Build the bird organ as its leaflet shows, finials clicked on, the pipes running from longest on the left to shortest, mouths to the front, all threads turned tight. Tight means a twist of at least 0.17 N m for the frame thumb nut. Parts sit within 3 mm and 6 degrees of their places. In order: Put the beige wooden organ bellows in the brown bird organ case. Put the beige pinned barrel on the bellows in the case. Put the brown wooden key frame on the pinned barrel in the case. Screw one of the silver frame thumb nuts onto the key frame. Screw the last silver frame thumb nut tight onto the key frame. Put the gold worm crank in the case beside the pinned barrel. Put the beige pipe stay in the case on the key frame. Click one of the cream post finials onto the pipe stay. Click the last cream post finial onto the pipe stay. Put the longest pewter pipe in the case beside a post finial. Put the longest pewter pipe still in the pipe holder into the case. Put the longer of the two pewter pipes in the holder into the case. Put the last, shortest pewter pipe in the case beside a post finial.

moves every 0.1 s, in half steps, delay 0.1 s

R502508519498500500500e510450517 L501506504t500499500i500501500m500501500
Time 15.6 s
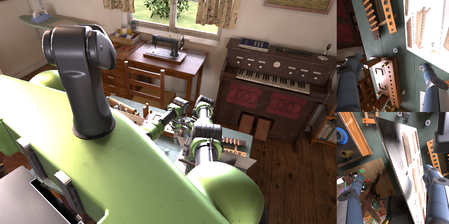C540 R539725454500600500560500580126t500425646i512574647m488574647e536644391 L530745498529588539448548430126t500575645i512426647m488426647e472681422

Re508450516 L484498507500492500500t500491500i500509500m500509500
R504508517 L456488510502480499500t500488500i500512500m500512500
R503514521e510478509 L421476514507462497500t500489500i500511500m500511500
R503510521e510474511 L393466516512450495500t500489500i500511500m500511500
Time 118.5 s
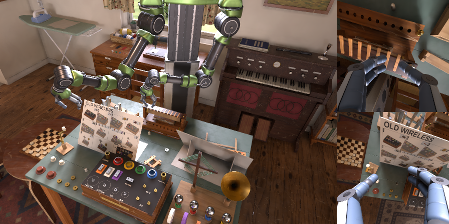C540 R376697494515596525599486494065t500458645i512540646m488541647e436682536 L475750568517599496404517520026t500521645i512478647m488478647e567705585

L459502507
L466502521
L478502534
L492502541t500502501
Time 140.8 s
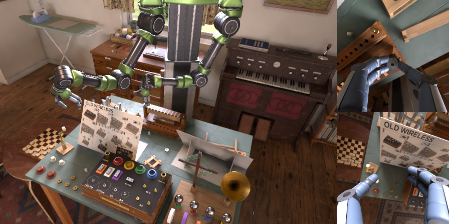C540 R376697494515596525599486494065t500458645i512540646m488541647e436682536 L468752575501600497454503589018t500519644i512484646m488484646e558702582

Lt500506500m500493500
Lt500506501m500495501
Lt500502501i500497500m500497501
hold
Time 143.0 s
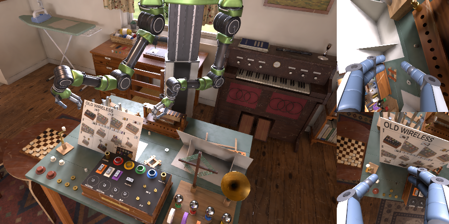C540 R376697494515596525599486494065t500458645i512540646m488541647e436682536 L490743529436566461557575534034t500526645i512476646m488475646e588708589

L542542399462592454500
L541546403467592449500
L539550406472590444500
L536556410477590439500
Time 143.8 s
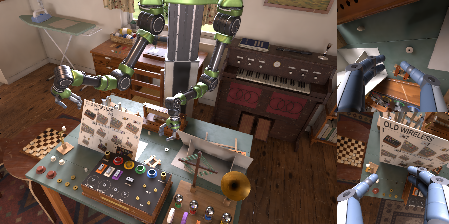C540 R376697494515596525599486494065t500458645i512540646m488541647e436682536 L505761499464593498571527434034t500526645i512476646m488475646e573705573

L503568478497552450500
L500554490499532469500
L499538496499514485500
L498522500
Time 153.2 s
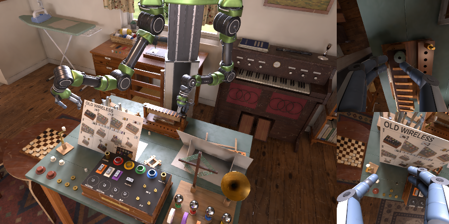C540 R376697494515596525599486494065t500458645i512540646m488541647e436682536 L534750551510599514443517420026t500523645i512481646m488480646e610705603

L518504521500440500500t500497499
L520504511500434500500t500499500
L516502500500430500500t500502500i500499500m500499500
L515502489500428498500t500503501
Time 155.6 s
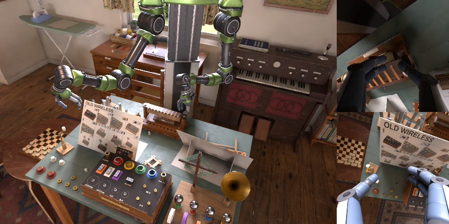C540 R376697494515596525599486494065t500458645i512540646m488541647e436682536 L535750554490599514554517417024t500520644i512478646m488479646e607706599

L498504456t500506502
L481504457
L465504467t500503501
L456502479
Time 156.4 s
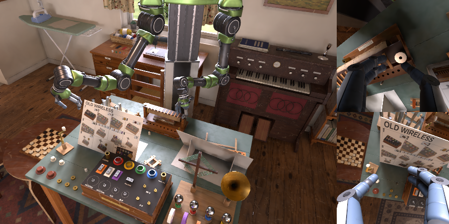C540 R376697494515596525599486494065t500458645i512540646m488541647e436682536 L529750546490599514554517417031t500526646i512478646m488479646e599707595

L501502539
L516504537
L532506530t500499500
L542506520
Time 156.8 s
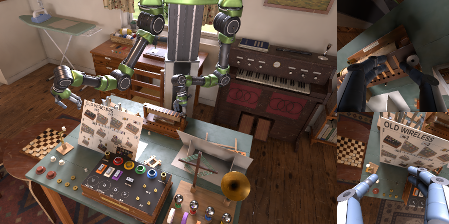C540 R376697494515596525599486494065t500458645i512540646m488541647e436682536 L528750552490599514554517417027t500522645i512478646m488479646e601707595

L545504502
L543504485t500503501
L532504469t500504501
L518506459t500505501
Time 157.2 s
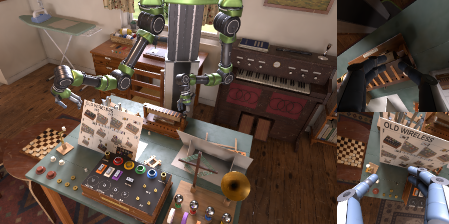C540 R376697494515596525599486494065t500458645i512540646m488541647e436682536 L535750555490599514554517417024t500519645i512478646m488479646e607706599

L498504454t500506501
L483504457t500505501
L481502469
hold
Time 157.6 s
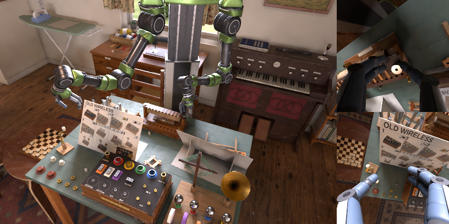C540 R376697494515596525599486494065t500458645i512540646m488541647e436682536 L537750548490598514554517418030t500525646i512478646m488479646e604706599

Lt500499500
Lt500498500
hold
hold
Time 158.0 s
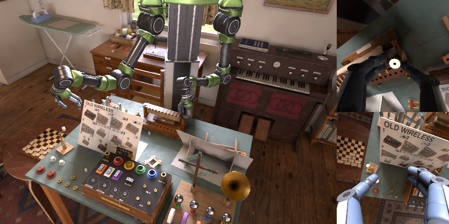C540 R376697494515596525599486494065t500458645i512540646m488541647e436682536 L535750546490598514554517417029t500525646i512478646m488479646e603707598

hold
Lt500499499
Lt500498499
hold
Lt500498500
L494502499
L482502496
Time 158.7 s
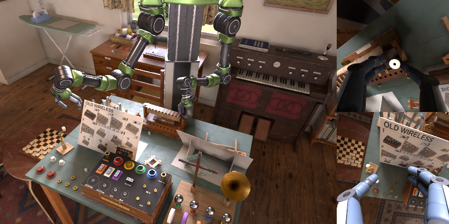C540 R376697494515596525599486494065t500458645i512540646m488541647e436682536 L535750546490599514554517417028t500524645i512478646m488479646e603707598

L468502497
L460502503
L457502515
L467504527t500496499
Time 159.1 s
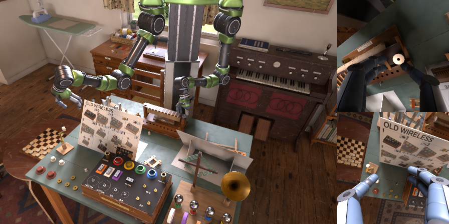C540 R376697494515596525599486494065t500458645i512540646m488541647e436682536 L531750546490599514554517417030t500525646i512478646m488479646e600707596

L481504539
L501502541
L516502539
L530502530t500501500
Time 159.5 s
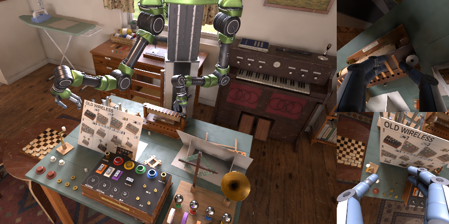C540 R376697494515596525599486494065t500458645i512540646m488541647e436682536 L528750552490599514554517417026t500521645i512478646m488479646e600707595

L539504517
L543504500t500503501
L539504484t500503501
L528504470t500504501
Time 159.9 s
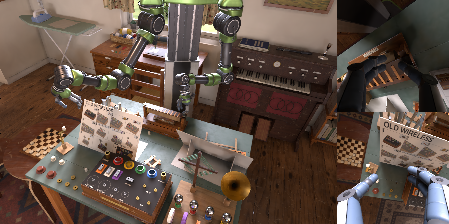C540 R376697494515596525599486494065t500458645i512540646m488541647e436682536 L534750555490599514554517417025t500521645i512478646m488479646e606706598

L514504460t500504501
L497504454
L481502457t500504501
L467502467
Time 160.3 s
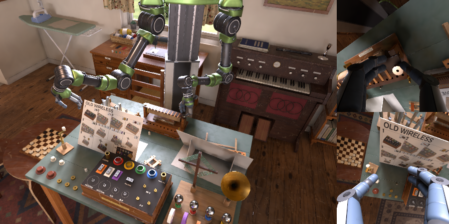C540 R376697494515596525599486494065t500458645i512540646m488541647e436682536 L537750549490598514554517418029t500525646i512478646m488479646e606706600

L456502479
L453502497t500498500
L458502513
L471502528t500497499
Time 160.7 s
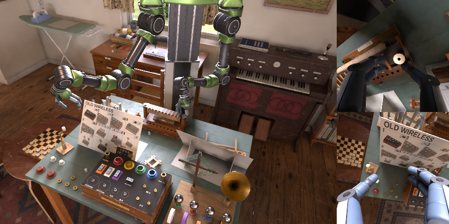C540 R376697494515596525599486494065t500458645i512540646m488541647e436682536 L530750546490599514554517418031t500526646i512478646m488479646e600707596

L483502537t500497499
L501502539t500497499
L514502538
L532504530
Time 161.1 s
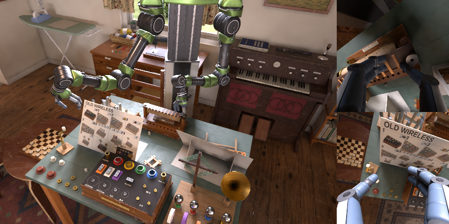C540 R376697494515596525599486494065t500458645i512540646m488541647e436682536 L527750552490599514554517417027t500523645i512478646m488479646e600707595

L541504518
L545504500
L541504485t500502501
L530504470t500504501
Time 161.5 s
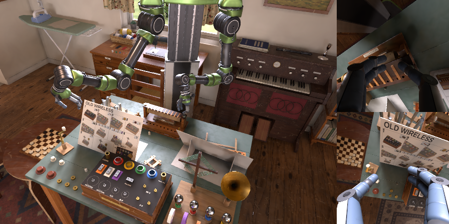C540 R376697494515596525599486494065t500458645i512540646m488541647e436682536 L534750555490599514554517417024t500520644i512478646m488479646e606706598

L516504461
L496502456t500503501
L483502459t500503501
L480502471
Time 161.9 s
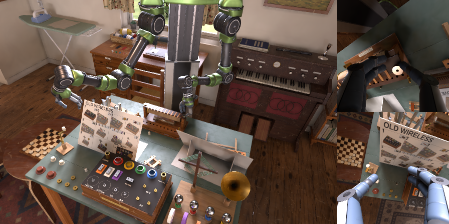C540 R376697494515596525599486494065t500458645i512540646m488541647e436682536 L537750549490598515554517418028t500524646i512478646m488479646e606706600

hold
hold
Lt500498499
hold
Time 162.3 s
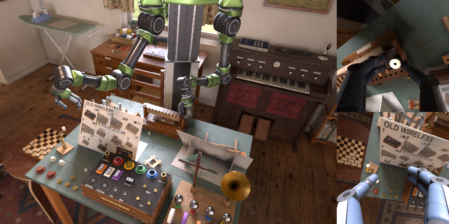C540 R376697494515596525599486494065t500458645i512540646m488541647e436682536 L535750546490598514554517418030t500525646i512478646m488479646e603707598

Lt500498499
hold
Lt500498499
Lt500497500
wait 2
L484502496
L468502497t500497499
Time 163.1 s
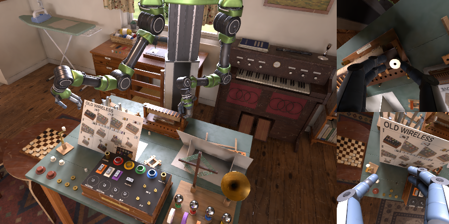C540 R376697494515596525599486494065t500458645i512540646m488541647e436682536 L535750546490599514554517417029t500524646i512478646m488479646e603707598

L458502502
L457502515t500496499
L469504528t500495499
L481504539t500495499
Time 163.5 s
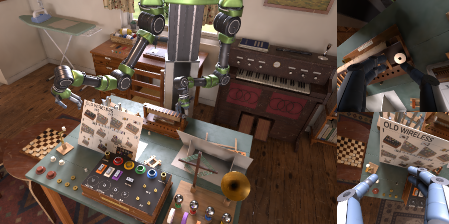C540 R376697494515596525599486494065t500458645i512540646m488541647e436682536 L530750546490599514554517417030t500525646i512478646m488479646e599707595

L501502541t500496499
L516502539
L530502528t500500499
L538502515t500503500
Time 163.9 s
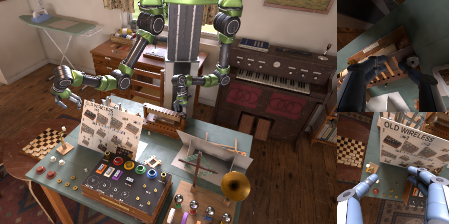C540 R376697494515596525599486494065t500458645i512540646m488541647e436682536 L528750553490599514554517417024t500520645i512478646m488479646e601707595

L539504499t500504501
L537504484
L525504471
L514502460t500504501
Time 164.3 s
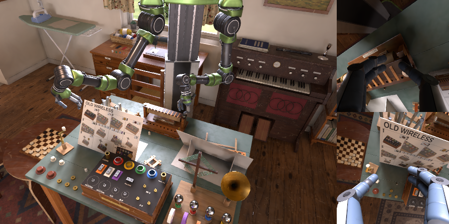C540 R376697494515596525599486494065t500458645i512540646m488541647e436682536 L535750554490598514554517417025t500521645i512478646m488479646e607706599

L498502456
L481502457
L465502465t500503501
L456502477
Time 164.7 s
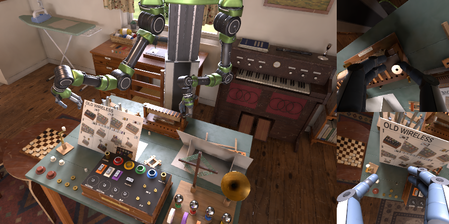C540 R376697494515596525599486494065t500458645i512540646m488541647e436682536 L537750548490598515554517418029t500525646i512478646m488479646e605706599

L453504497t500499500
L458504513t500498500
L469502528t500497499
L483502537t500497499
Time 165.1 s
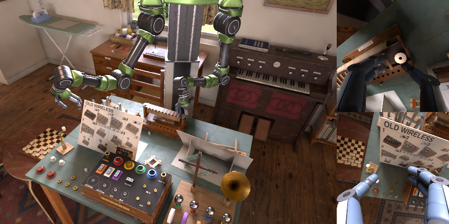C540 R376697494515596525599486494065t500458645i512540646m488541647e436682536 L530750546490599514554517417031t500526646i512478646m488479646e599707595

L501502539t500497499
L514502536t500497500
L516504526
hold
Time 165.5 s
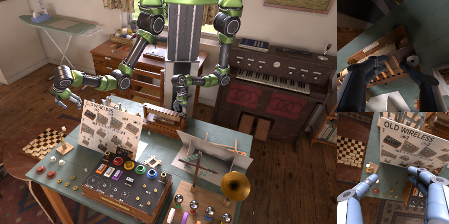C540 R376697494515596525599486494065t500458645i512540646m488541647e436682536 L528750553490599514554517417026t500522645i512478646m488479646e601707595

hold
Lt500502500
hold
hold
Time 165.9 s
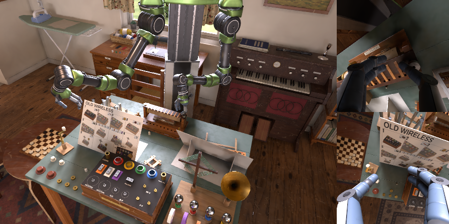C540 R376697494515596525599486494065t500458645i512540646m488541647e436682536 L530750555490599514554517417026t500521645i512478646m488479646e603707596

Lt500503500
Lt500503501
hold
Lt500503501
hold
Lt500504501
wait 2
L513504499
L527504500t500504501
L539504493t500505501
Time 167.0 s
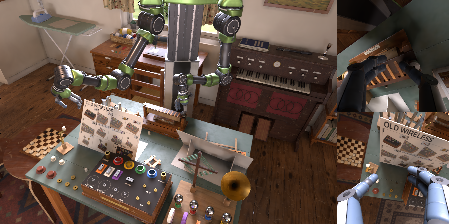C540 R376697494515596525599486494065t500458645i512540646m488541647e436682536 L530750555490599514554517417026t500522645i512478646m488479646e603707596

L541504483
L532504469
L518504459t500508501
L498504454
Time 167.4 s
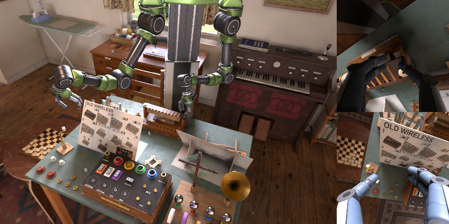C540 R376697494515596525599486494065t500458645i512540646m488541647e436682536 L537750553490598514554517418026t500522645i512478646m488479646e607706599

L481504457t500505501
L467504467
L459502482t500497500
L457502498t500495499
